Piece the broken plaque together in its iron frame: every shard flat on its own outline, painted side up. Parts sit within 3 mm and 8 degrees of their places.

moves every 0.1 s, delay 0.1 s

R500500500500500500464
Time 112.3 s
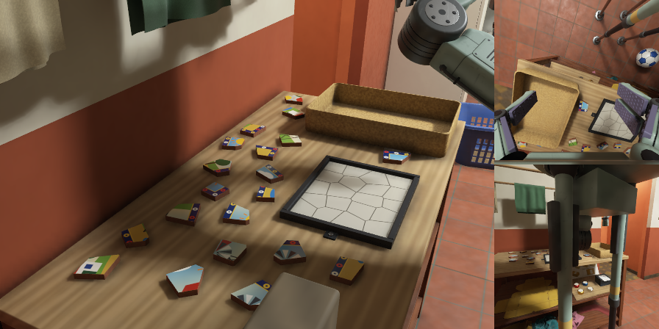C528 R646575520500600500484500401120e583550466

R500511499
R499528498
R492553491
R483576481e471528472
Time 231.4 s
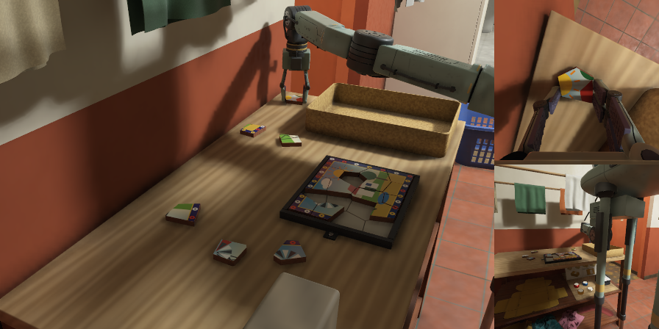C528 R541635621500600500600500492054e575578538

R500499500
R500494500500500500494
R499488498
R494481491500501500500
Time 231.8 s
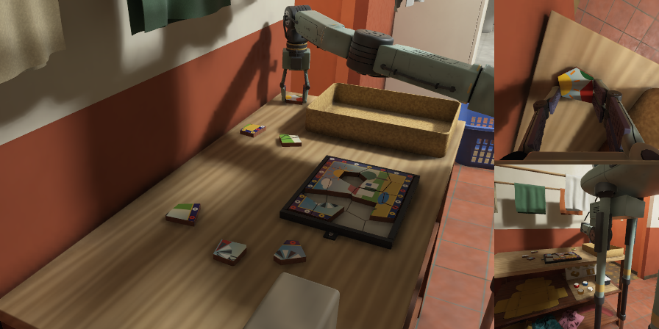C528 R541634621500600500600500492054e575577538

R486478482500502500500
R475482468500504499500
R467489456500506499500
R463495449500507500500
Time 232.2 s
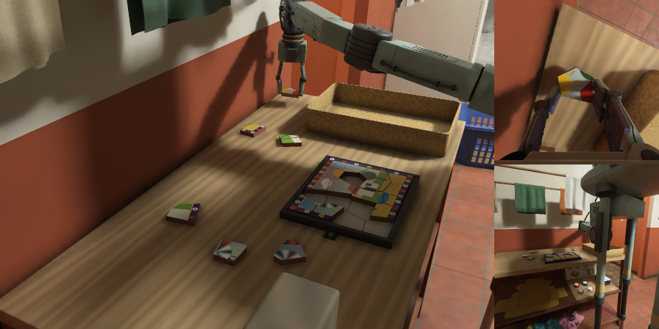C528 R533626611500600500599500487054e569573526

R464499447500508500500
R469500444500508500500
R478500441500507499500
R495499439499507500500
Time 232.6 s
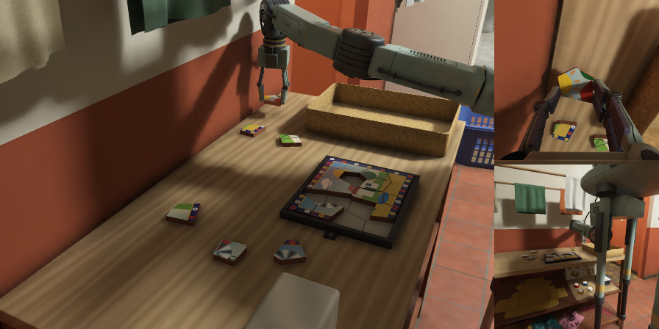C528 R519626588499600501597501476054e560572504

R511499438499507500500
R522499440500507499500
R526499441500507498500
R528500440499508499500
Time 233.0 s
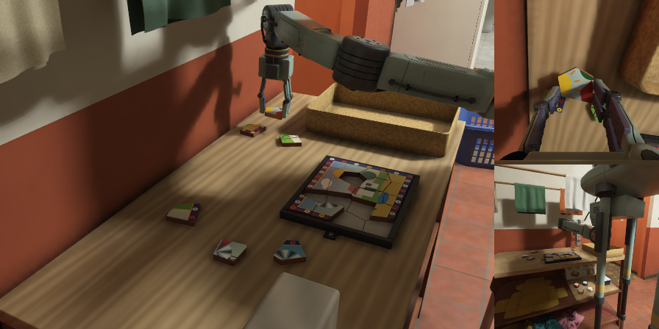C528 R524626562499600501594501466054e558569474

R528500441499508499500
R528500441499507499500e516502439
R528499442500507499500
R528500441499507499500
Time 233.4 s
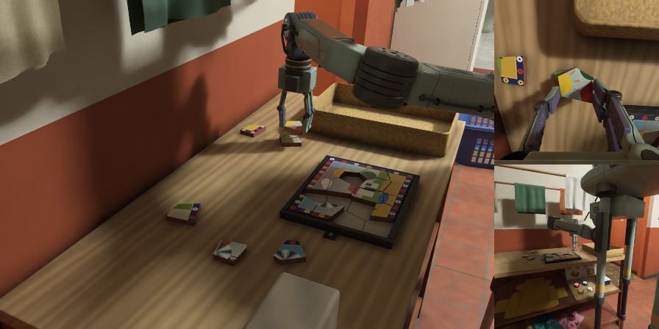C528 R536626537499600500590501456054e565569447

R528500440499507499500
R528500441499507499500
R528500440500508499500
R527500442500508498500
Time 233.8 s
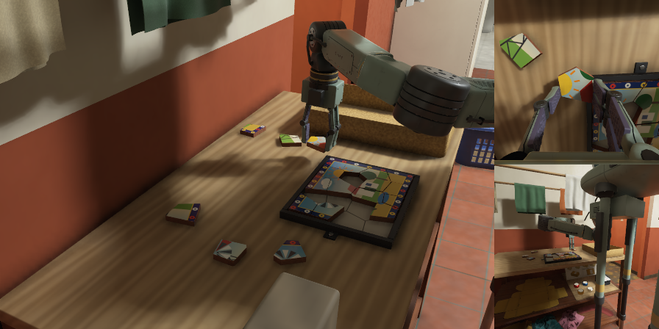C528 R548626511499600500584501446054e581570423

R526502443499507499500
R522505452499506499500
R516507466499504499500
R508507481
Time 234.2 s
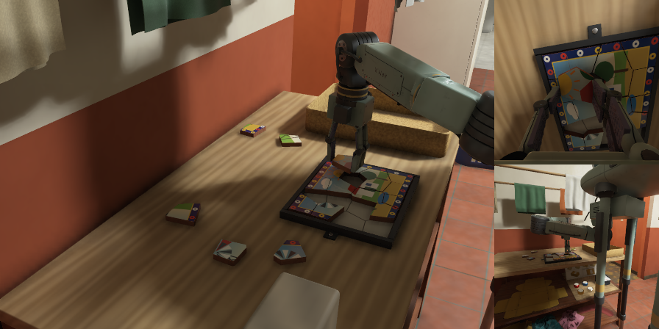C528 R559627489499600500579501438054e599575407

R503505492
hold
hold
hold
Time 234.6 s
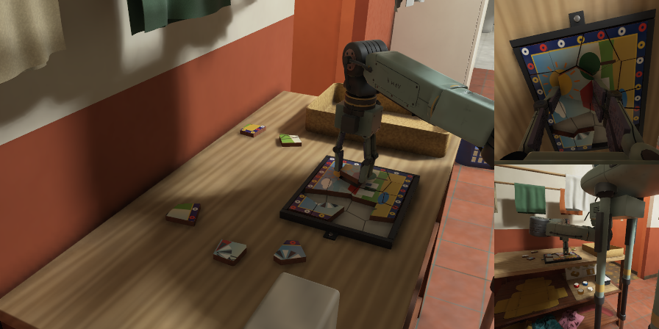C528 R560629486500600500578500438054e600575406

hold
R500501500
R500503500
R500504500
R500505500
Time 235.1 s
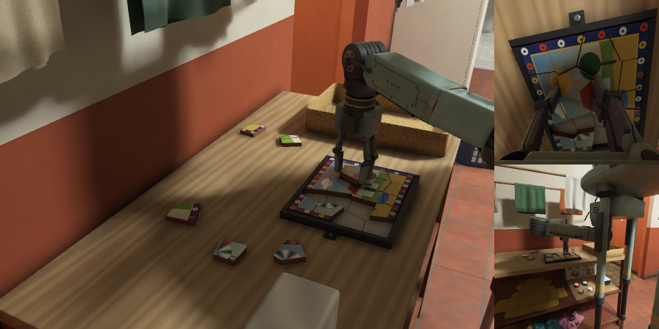C528 R560630486500600500578500438054e600576406

R500506500
R500506499
hold
R500501500
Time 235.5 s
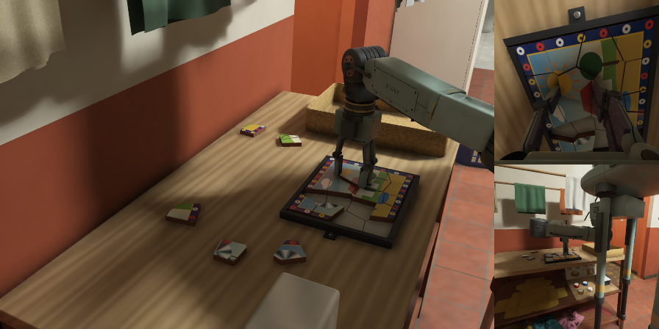C528 R560632486500600500578500438054e600577405

hold
hold
R500500500500500500510
R500500500500500500508
hold
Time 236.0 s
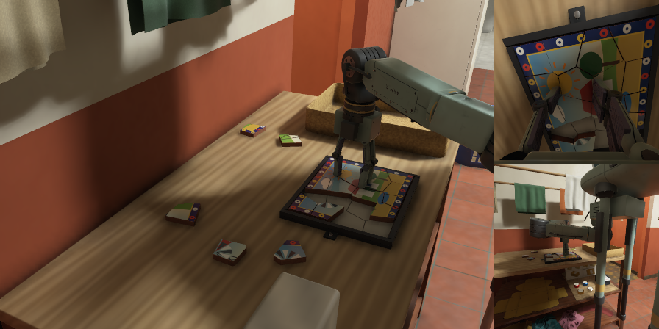C528 R560632486500600500578500438061e600577405

hold
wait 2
R499497501500500500504
R497493504
R490490514
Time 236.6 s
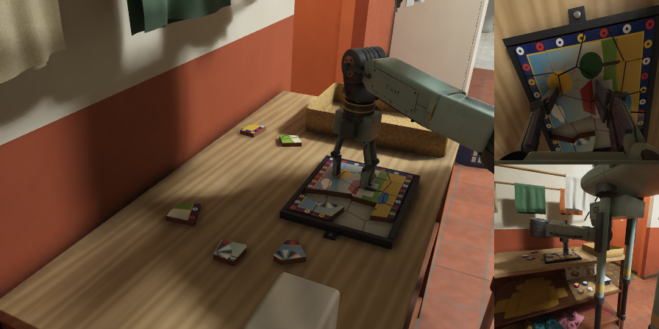C528 R560632486500600500578500438065e599576406

R482490525
R472493537500499500500
R467497544
R465500548
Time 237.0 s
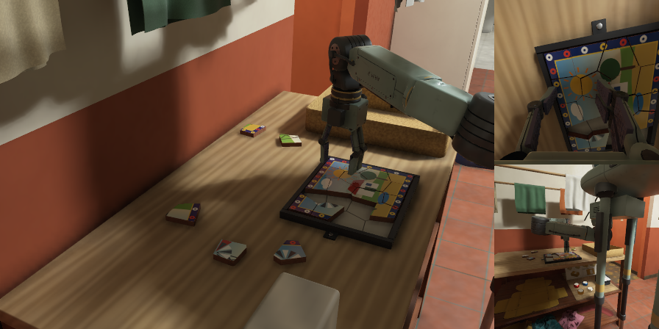C528 R551628498500600499579499439066e584573418

R464501550500499501500
R464501549500498501500
R464500548
R463500549501499501500
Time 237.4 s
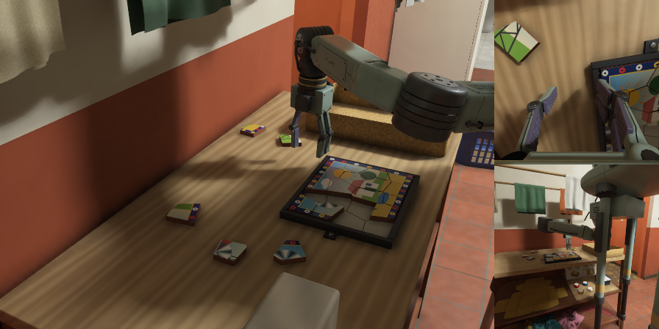C528 R535628519501600499580499440066e568572439

R464500549501499501500
R464501549
R464501549501499501500
R463501549500499501500
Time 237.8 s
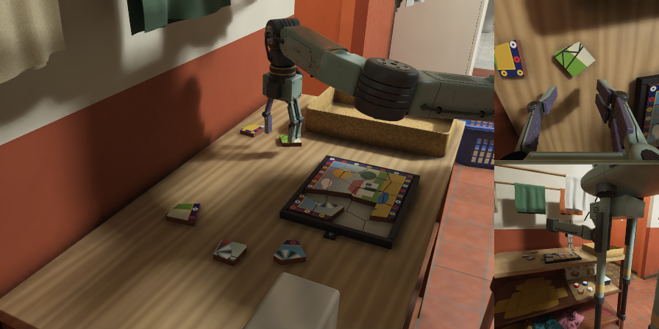C528 R520628540501600500581499441066e559573463

R465501546500499501500
R470504539
R478509528501499502500
R487513516
